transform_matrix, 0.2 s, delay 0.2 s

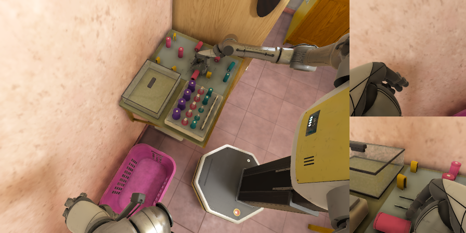R 508 -424 29, 5 49 -87, 99 -11 0, 26, tips 14 21 134, 16 80 135, 7 47 80, -11 43 71. L 579 344 380, 0 0 -100, -100 0 0, 104, tips 9 10 133, 25 -112 135, 6 -113 135, -11 -113 131. Base. Camera 426 245 950, 10 -36 -93, -93 -35 3
right matrix: 0.096 0.994 0.051 0.508 0.863 -0.108 0.494 -0.424 0.496 -0.003 -0.868 0.029; gripper: 0.026; thumb: 0.014 0.021 0.134; index: 0.016 0.080 0.135; middle: 0.007 0.047 0.080; ring: -0.011 0.043 0.071
left matrix: 0.001 -1.000 -0.002 0.579 -1.000 -0.001 -0.001 0.344 0.001 0.002 -1.000 0.380; gripper: 0.104; thumb: 0.009 0.010 0.133; index: 0.025 -0.112 0.135; middle: 0.006 -0.113 0.135; ring: -0.011 -0.113 0.131
base: 0.000 0.000 0.000

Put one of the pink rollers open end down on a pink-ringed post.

right matrix: 0.096 0.994 0.051 0.509 0.863 -0.108 0.494 -0.423 0.496 -0.003 -0.868 0.027; gripper: 0.019; thumb: 0.015 0.026 0.134; index: 0.016 0.075 0.135
left matrix: 0.001 -1.000 -0.001 0.579 -1.000 -0.001 -0.001 0.344 0.001 0.001 -1.000 0.380
